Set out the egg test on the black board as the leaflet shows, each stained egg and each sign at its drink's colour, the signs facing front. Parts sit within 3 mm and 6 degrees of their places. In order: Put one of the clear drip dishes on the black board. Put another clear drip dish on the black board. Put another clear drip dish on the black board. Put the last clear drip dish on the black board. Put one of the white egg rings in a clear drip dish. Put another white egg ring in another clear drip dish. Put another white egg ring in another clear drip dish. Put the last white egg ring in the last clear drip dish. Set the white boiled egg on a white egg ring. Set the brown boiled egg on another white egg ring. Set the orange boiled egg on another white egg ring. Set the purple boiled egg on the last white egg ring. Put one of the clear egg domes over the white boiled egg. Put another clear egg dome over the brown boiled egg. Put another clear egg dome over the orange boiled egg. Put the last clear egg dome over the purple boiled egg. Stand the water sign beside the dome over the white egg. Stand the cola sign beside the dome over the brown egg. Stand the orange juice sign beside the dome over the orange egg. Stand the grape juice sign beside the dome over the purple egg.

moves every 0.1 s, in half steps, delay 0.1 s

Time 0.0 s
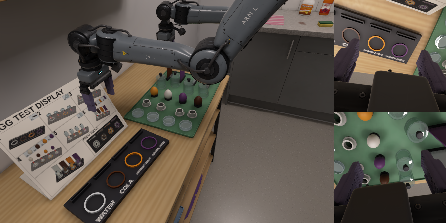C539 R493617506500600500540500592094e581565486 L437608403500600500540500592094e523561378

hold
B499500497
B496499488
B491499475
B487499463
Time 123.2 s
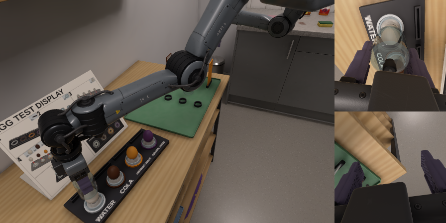C539 R560635572500600500581500559094e627584511 L433636340500600500440500580056e509574389

L504540501495500506500
L500534500495500506500
L499528501496500504500
L501518501
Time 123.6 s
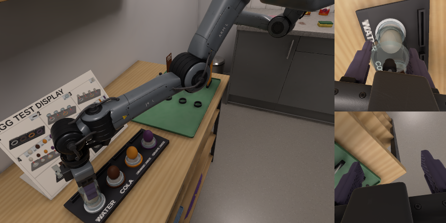C539 R560635572500600500581500559094e627584511 L433645340495600496440501580056e512576390

L501508501
L501502501
L501502501501500499500
L499504499504500496500
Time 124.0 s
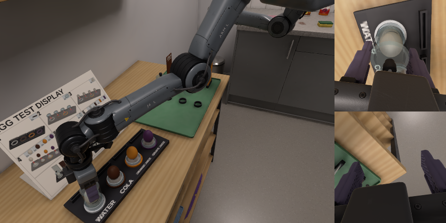C539 R560635572500600500581500559094e627584511 L434648341494600495440501580056e512576391

L497506497505500494500
L499506499
hold
hold
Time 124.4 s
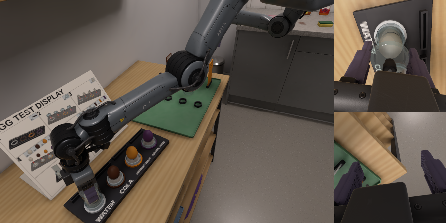C539 R560635572500600500581500559094e627584511 L433648340498600497439501580056e509574389

L500496500503500497500
L499488499505500494500
L497486497
hold
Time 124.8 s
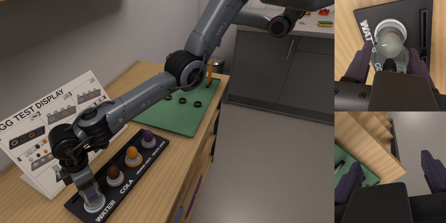C539 R560635572500600500581500559094e627584511 L433647340500600499440500580056e508572388

L501500501
hold
hold
hold
hold
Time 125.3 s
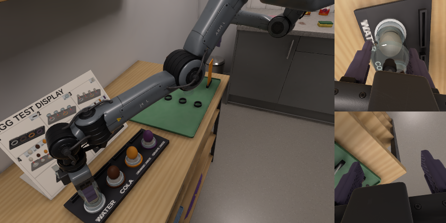C539 R560635572500600500581500559094e627584511 L433646340500600500440500580056e507572388

L501504501495500509500
L503508503488500516500
L507510504492500512500
L503506503
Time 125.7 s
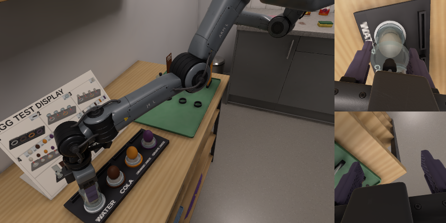C539 R560635572500600500581500559094e627584511 L434648341493600495440500580056e512576391

hold
L500502503501500499500
L500504500503500494500
L497506497504500493500
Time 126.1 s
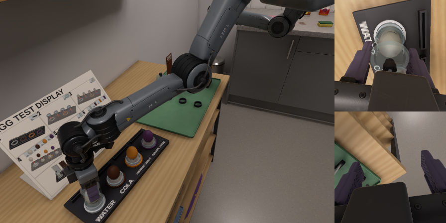C539 R560635572500600500581500559094e627584511 L434648341493600495440500580056e513577391

hold
hold
hold
hold
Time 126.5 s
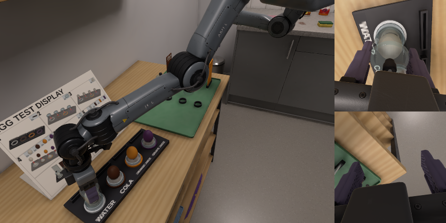C539 R560635572500600500581500559094e627584511 L433649341496600497440500580056e510575390

L499498499
hold
L499500499501500499500
L497504497503500497500
L497504497504500496500
L499504499
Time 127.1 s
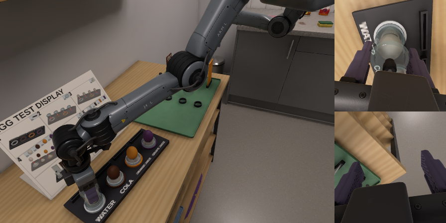C539 R560635572500600500581500559094e627584511 L433649340497600498440500580056e509574389

L500502500501500499512
hold
L500500500
hold
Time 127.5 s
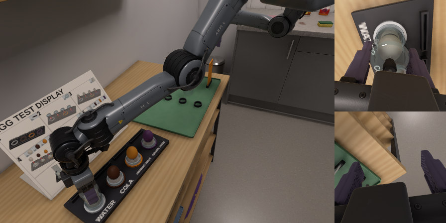C539 R560635572500600500581500559094e627584511 L433650340499600499440500580056e507572388

hold
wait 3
L500488500
L500474500
L501456501
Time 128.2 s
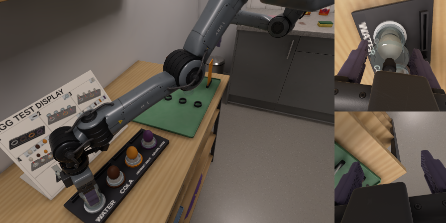C539 R560635572500600500581500559094e627584511 L433649340498600499440500580068e508572388

L505444507500500500504
L514450526
L528464553
L540478578500504500500
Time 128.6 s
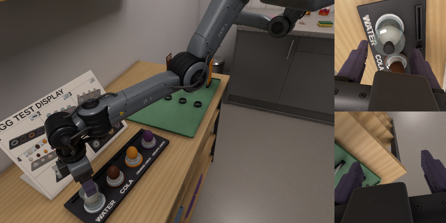C539 R560635571500600500581500559094e627584511 L434638342498600499440500580069e512576391

L546486591501506499500
L551494596501510499500
L551498596501512499500
L552504597501514499500
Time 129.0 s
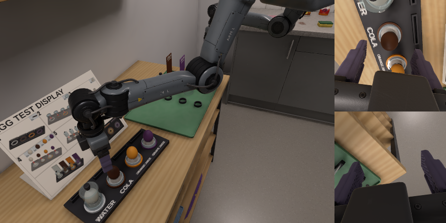C539 R560635572500600500581500559094e627584511 L442634358498600499442500582072e526585402

L551506598501514499500
L551506598501516499500
L549506597501518499500
L551508596501518499500e567506534
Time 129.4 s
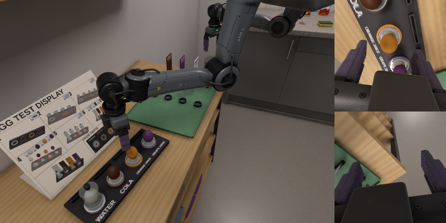C539 R560635572500600500581500559094e627584511 L455635382498600499453500588072e541590412

L551508596500518500500e566502528
L551508596500518500500
L551506596501520499500
L549506594501520499500
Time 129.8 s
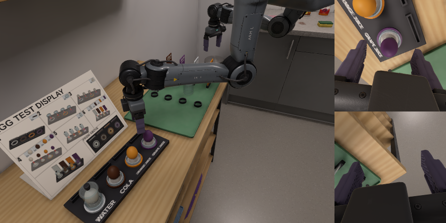C539 R560635572500600500581500559094e627584511 L467636403498600499466500594072e557590417

L549506594501520499500
L549506594501520499500
L548506596501520499500
L551506596501518499500e525492466
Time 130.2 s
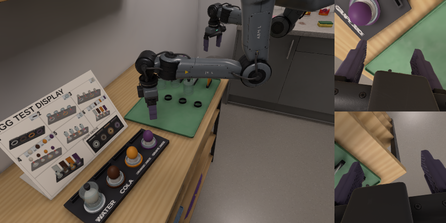C539 R560635572500600500581500559094e627584511 L478637424499600499481500598072e568589415

L551506596501518499500e515494463
L549508594501518499500e504496469
L548506596500518500500e493500475
L548506596500518500500e484502479
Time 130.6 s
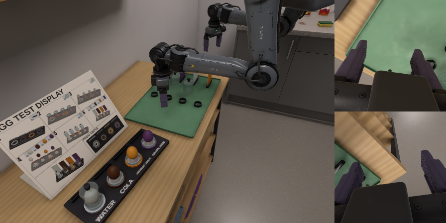C539 R560635572500600500581500559094e627584511 L490639445500600500494500600072e572587407

L548506596501516499500e475504488
L548506596501514499500
L548506596501514499500
L548506596501512499500
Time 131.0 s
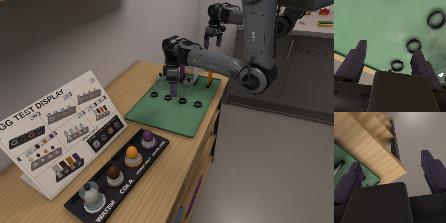C539 R560635572500600500581500559094e627584511 L499640464500600499505501600072e566588403

L548506596500510500500
L548506593500508500500
L545506587
L537504575
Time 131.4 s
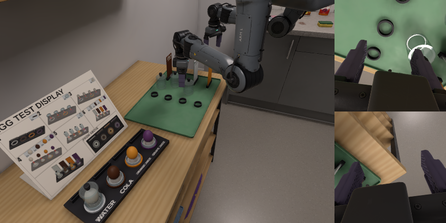C539 R560635572500600500581500559094e627584511 L512641487500600499515501599072e556590409

L529502560
L520502540
L512502525
L506502511
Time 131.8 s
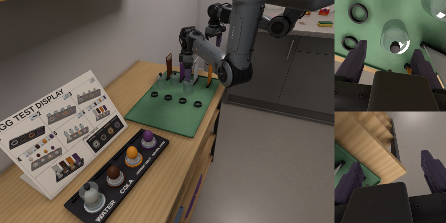C539 R560635572500600500581500559094e627584511 L519642501500600499515501599072e552590416

hold
hold
L497508500
L497520500
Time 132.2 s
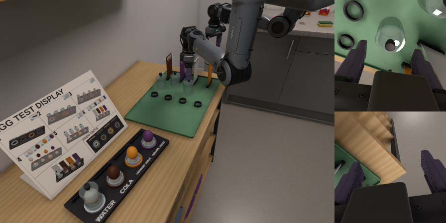C539 R560635572500600500581500559094e627584511 L520642502500600499515501599072e551590417

L500536500
L500548500
L499546499
L499538499
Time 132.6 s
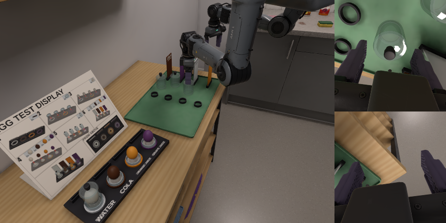C539 R560635572500600500581500559094e627584511 L520650502500600499515501599072e551590418

L500526500
L501514501501500501478
L500506500
L499504499
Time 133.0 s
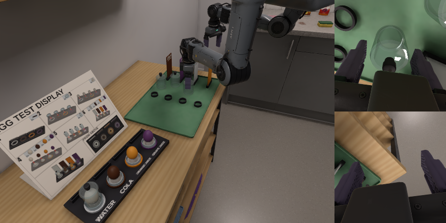C539 R560635572500600500581500559094e627584511 L520656502500600500515500599072e551590418

L500502500
hold
hold
hold
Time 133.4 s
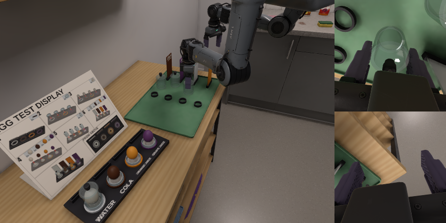C539 R560635572500600500581500559094e627584511 L520656502500600500515500599057e551590418

L500488500
L498476496
L489462479
L477454457
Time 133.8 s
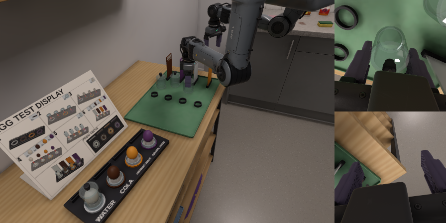C539 R560635572500600500581500559094e627584511 L519653501500600500515500599057e551590417

L466458433500496500500
L458464418500492500500
L454470409499488499500
L452476407499484499500
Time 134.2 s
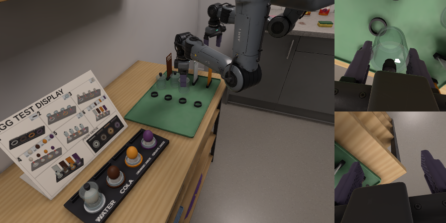C539 R560635572500600500581500559094e627584511 L511644486500600501511499599057e556590409

L452480407499482501500
L454482406499480501500
L452484404500478500500e541494500
L451486406500478500500e536496511
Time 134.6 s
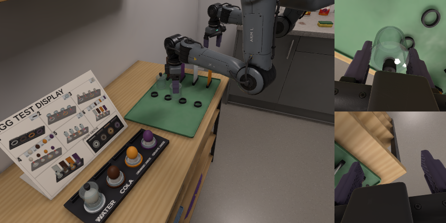C539 R560635572500600500581500559094e627584511 L500639465500600501497499600057e565588403

L451486409499476501500e523496516
L449484407497476500500
L451486406499476499500
L451486406500474500500
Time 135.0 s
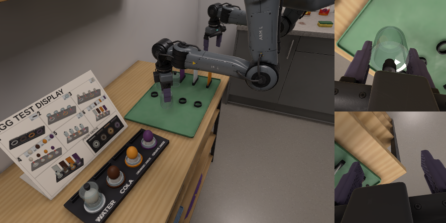C539 R560635572500600500581500559094e627584511 L489636444501600500479500598057e572587407

L451484409499474501500
L449484407499474501500
L448486406499474501500
L449486407500476500500
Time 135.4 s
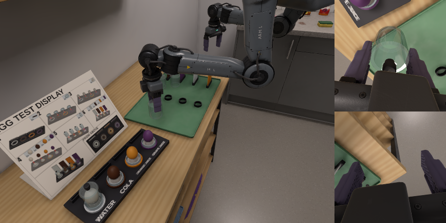C539 R560635572500600500581500559094e627584511 L479633423500600501460499592057e569588413

L449484407500476500500
L449484407497476500500
L451484406497478500500
L451486406500480500500
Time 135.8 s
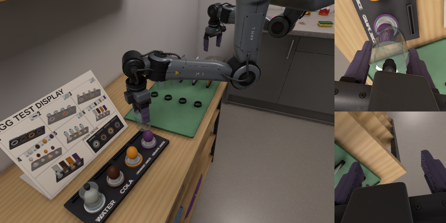C539 R560635572500600500581500559094e627584511 L468629402500600500444500583057e558590414

L451488406500482500500
L449488404499484501500
L449492404499488501500
L452496407499492501500
